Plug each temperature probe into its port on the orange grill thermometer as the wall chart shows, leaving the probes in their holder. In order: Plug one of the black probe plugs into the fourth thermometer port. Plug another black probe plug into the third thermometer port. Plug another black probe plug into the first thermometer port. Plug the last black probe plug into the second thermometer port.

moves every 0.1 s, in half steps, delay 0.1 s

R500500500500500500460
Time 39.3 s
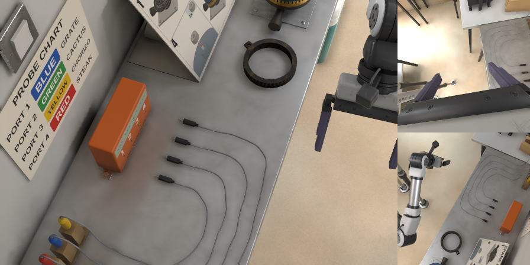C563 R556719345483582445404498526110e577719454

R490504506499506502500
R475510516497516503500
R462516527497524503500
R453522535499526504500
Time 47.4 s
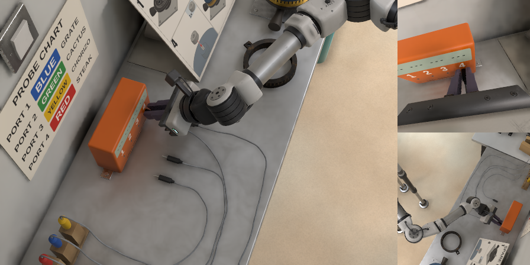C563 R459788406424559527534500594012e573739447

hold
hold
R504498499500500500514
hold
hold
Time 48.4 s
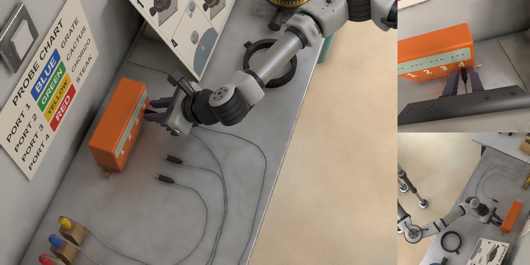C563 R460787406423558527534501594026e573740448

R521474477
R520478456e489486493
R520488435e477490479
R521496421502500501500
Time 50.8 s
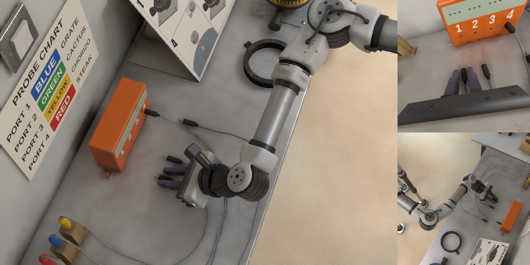C563 R468795368423557528534501594021e557735428

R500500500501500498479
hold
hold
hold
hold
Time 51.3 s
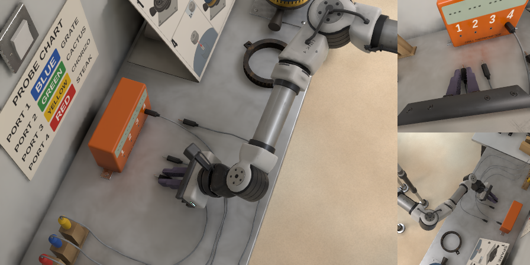C563 R468795368423558528534500594012e556735428

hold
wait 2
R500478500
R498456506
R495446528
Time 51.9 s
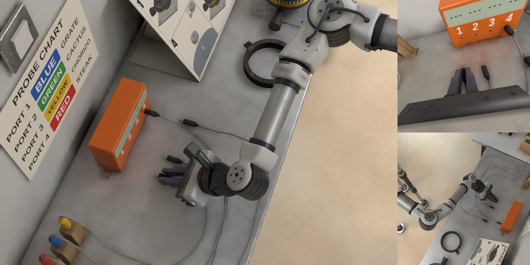C563 R468792368423558528534500594012e557734428

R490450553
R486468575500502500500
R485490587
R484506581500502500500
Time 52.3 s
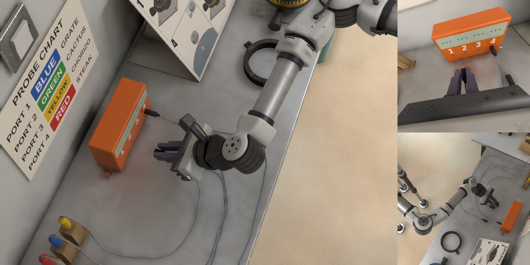C563 R466784381424558528535500594012e561728435

R484512566e520496526
R484518543500502500500
R485518525
R492514512
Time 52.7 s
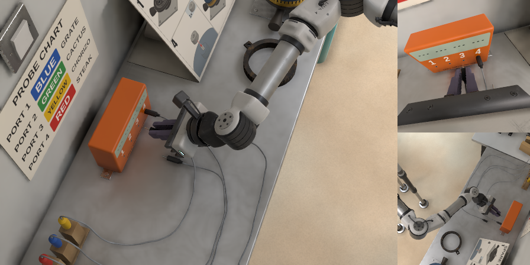C563 R463787393424558529536500593012e565728442

hold
R500500500
hold
R498500499498500499500
R493500502497498497500
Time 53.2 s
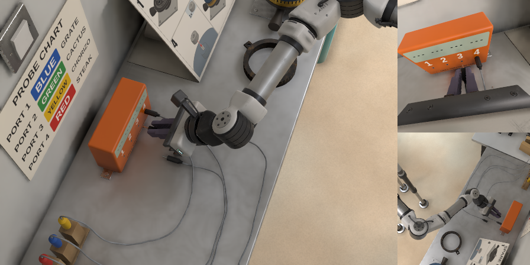C563 R462788395424558529536500593012e566729442

R488500505497496495500
R484500506
R484500504501498498500
R484500506
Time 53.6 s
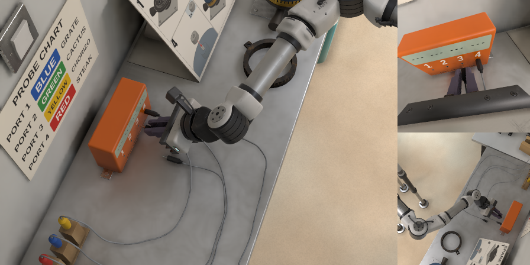C563 R459788395425560527534501594012e565729442

R484500506500500500500
R481498507
R481498507
R483498508
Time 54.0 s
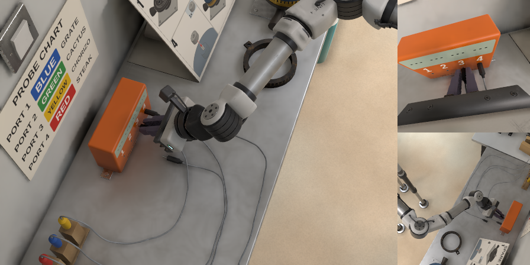C563 R457788396426561527534501594012e565729441

R483500508
hold
R491498504
R498498501
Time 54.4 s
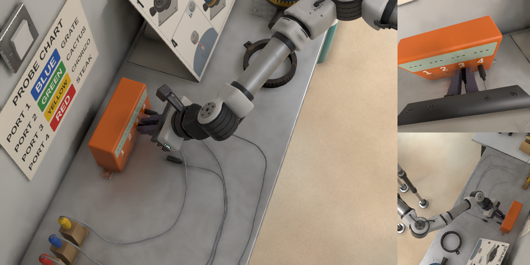C563 R456788397426562526534501594012e564729440

R504498499
hold
R504498499
hold
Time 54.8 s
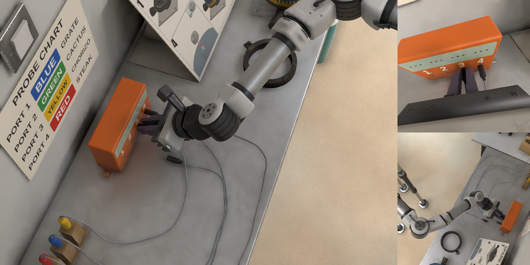C563 R456788397425561527534501594012e564729441

hold
R504498499500500500514
hold
hold
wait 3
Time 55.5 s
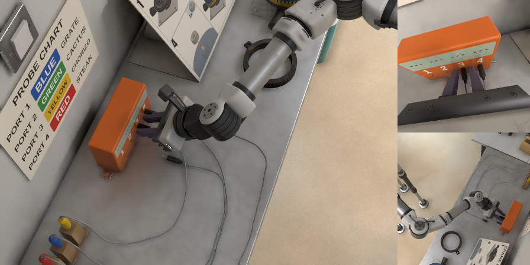C563 R456788396425561526534501594026e565729441

R505494497
R515482492
R529474477e504480507
R544478460e499480502
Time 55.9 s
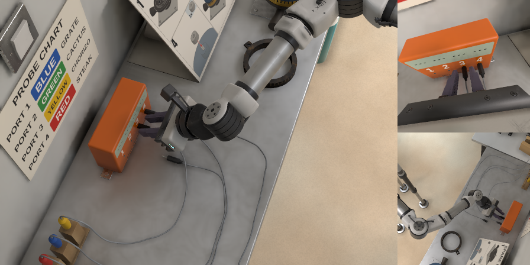C563 R459785395425561527534501594026e565728441

R555488451501500502500
R560498448
R554502454501502502500
R541504463503502503500
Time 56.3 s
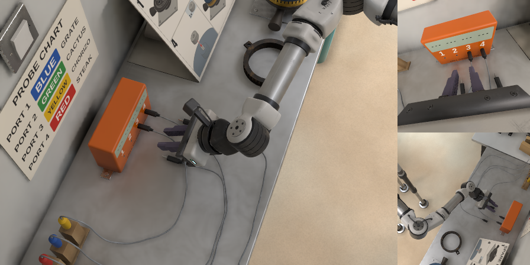C563 R470783384424559527534501594026e565726442

R527506476
R511504489
hold
hold
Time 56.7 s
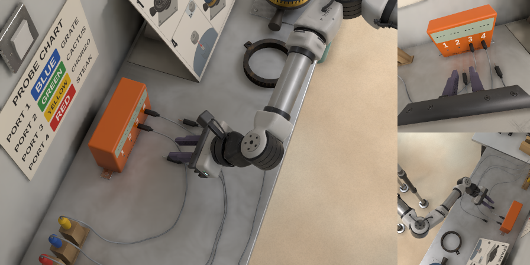C563 R475784380424558528534500594026e564728440

R493516496500498500495
R485534494e493516488
R485546496498498499500e493518488
R490546497
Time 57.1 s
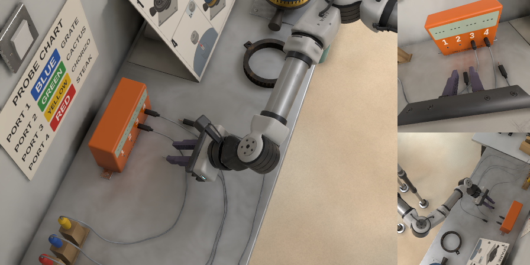C563 R473788379423558527534500594026e563729439

R498536501
R499522504
R501512504
hold
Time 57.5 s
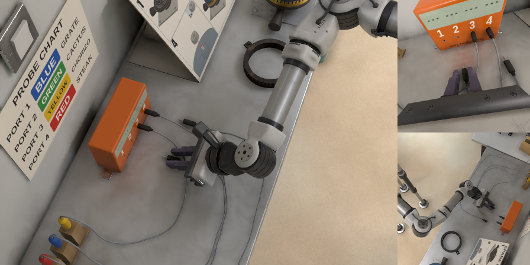C563 R472795380423559527533500594021e563733438

hold
R501500498500500500479
hold
R500500500
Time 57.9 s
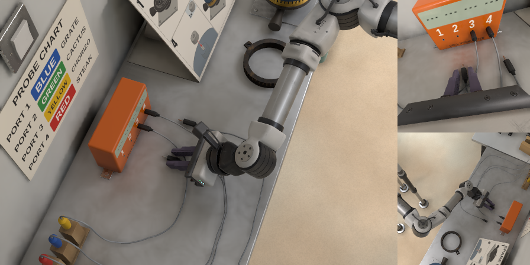C563 R472796380423559527533500594021e563734438

hold
hold
hold
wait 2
R498476499
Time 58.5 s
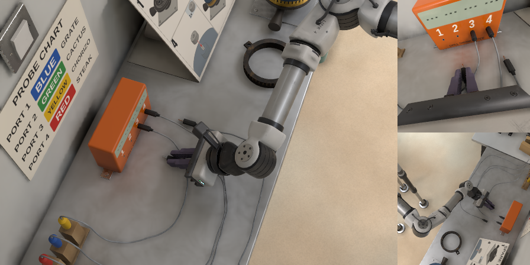C563 R472796380423559527533500594012e563734438

R494454498
R473446491
R447452482500502500500
R435476478
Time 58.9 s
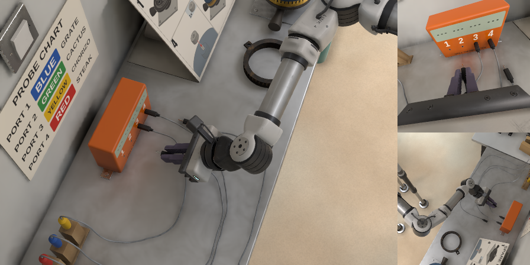C563 R468786379423559527533500594012e562730437

R437500481500502500500e473500455
R451516489e477506461
R470520496
R485514500
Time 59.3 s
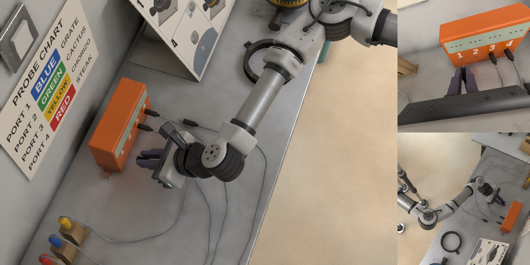C563 R456787375424559528535500594012e556729428

hold
R500502500
hold
hold
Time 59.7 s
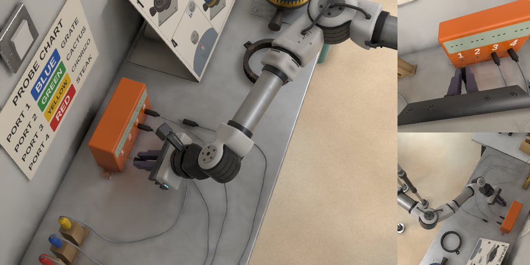C563 R455788375424559528534500594012e556730427

hold
R493500504
R486502507502502501500
R484502506
R484500506
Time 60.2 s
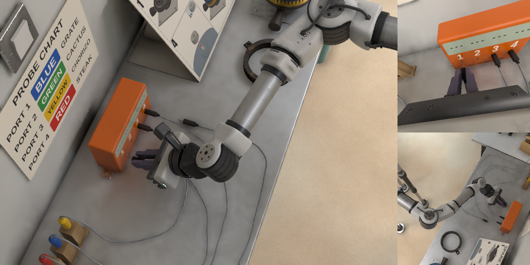C563 R454788376424559528535500594012e555731426

R484498506
R484500506
R481500507500500500500
R481500507
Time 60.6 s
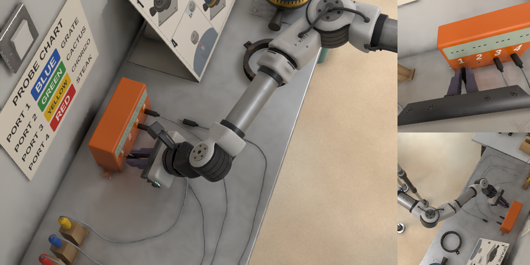C563 R451788377424559529535500594012e555731425

R481500507
R483500508
R488500505
R490500506
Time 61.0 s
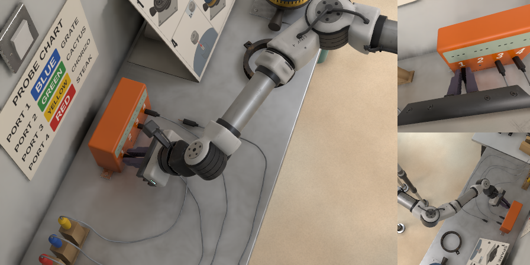C563 R449788378425559529535499594012e554731424

R497500503
R504500501
hold
R504500499
hold
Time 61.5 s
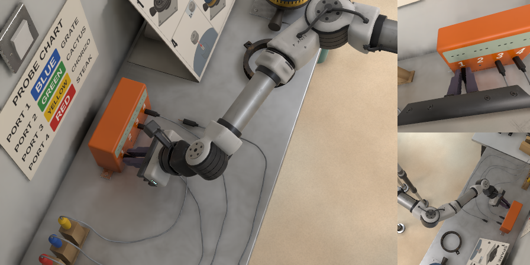C563 R449788378424559528535500594012e554731425

hold
R504500499500500500514
hold
hold
R502498501
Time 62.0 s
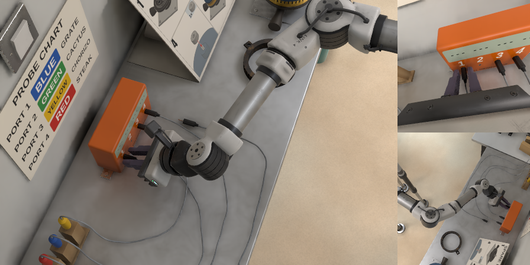C563 R450788378424558528535500594026e555731425

hold
hold
R506492500
R517480498
R531474508
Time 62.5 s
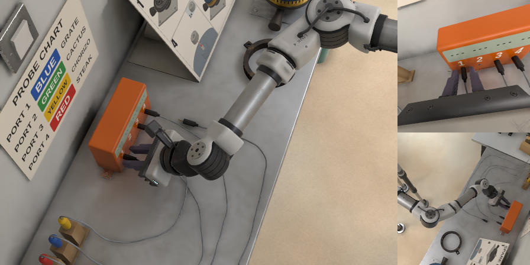C563 R450788378424558528535500594026e555731425

R545480525
R558490545e534482559
R567496557e545482570
R572498565499500498500e553486572
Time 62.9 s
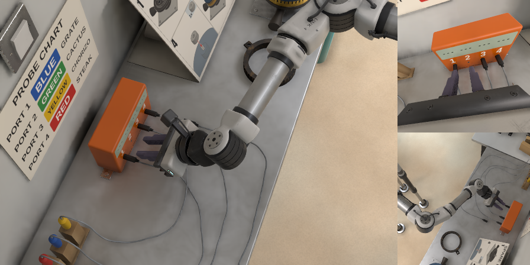C563 R460783383424558528535500594026e560727434

R572502565e558490569
R567502559e561490566
R558504553500498500500e556492554
R548504544
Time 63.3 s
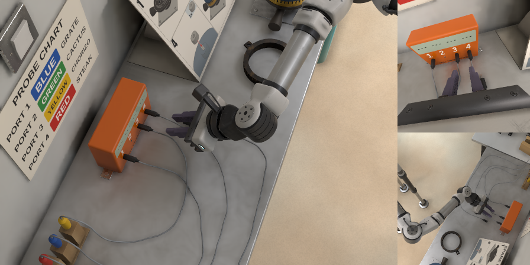C563 R475783396424559528535500594026e572725450

R539504533
R525504521
hold
hold
